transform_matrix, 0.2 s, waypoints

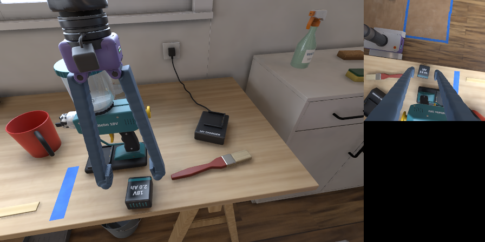R 723 -308 118, -2 8 -100, 100 2 -1, 97. Camera 633 -24 500, -10 -76 -64, -99 15 -2
matrix: -0.023 1.000 -0.016 0.723 0.996 0.024 0.081 -0.308 0.081 -0.014 -0.997 0.118; gripper: 0.097

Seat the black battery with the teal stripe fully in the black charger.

matrix: 0.054 0.999 0.008 0.728 0.995 -0.054 0.086 -0.307 0.086 0.004 -0.996 0.095
